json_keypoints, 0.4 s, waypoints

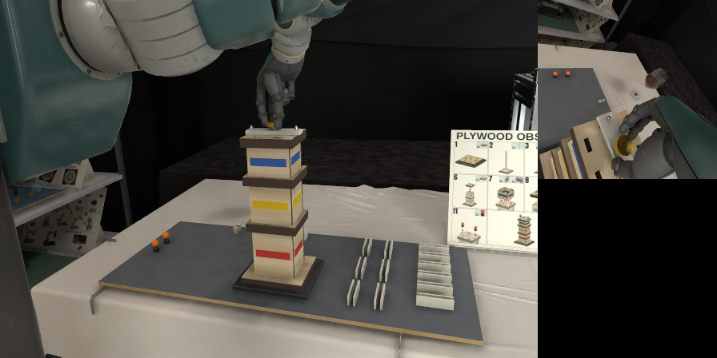R 475 -127 359, 0 0 -100, 79 62 -1, 32, tips 15 24 125, 24 70 126, 6 70 125, -10 40 64, -22 40 57. Base. Camera -336 -407 498, 90 33 -29, 33 -94 -5
{"arm": {"points": [475.0, -126.2, 479.0, 454.3, -142.6, 359.2, 494.8, -110.8, 358.9], "thumb": [15.0, 23.6, 124.6], "index": [24.0, 70.2, 125.6], "middle": [6.1, 70.0, 125.2], "ring": [-10.2, 40.5, 63.8], "little": [-22.0, 40.0, 57.3]}, "base": [0.0, 0.0, 0.000]}

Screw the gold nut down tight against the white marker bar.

{"arm": {"points": [476.8, -126.2, 480.0, 469.1, -151.7, 360.2, 483.2, -101.7, 359.9], "thumb": [15.3, 23.8, 124.6], "index": [24.0, 70.4, 125.6], "middle": [6.1, 70.5, 125.3], "ring": [-10.2, 40.4, 65.1], "little": [-21.0, 39.7, 59.2]}}
